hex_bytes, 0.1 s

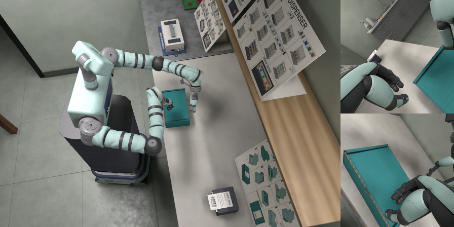R -93 1400 821, -21 97 -8, 92 23 33, 21, tips 13 23 104, 18 56 106, 3 58 106. L 68 1387 815, -2 100 -3, 3 3 100, 14, tips 13 -27 104, 17 -52 105, 3 -54 105. Base. Camera 1526, -4 87 49, 100 4 0

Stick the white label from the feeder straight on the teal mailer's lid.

7F17F48007F98097FEB4B8008008008008008008008008008057F07FF7F47FD800C188008008008008008008008008007D67A77A9
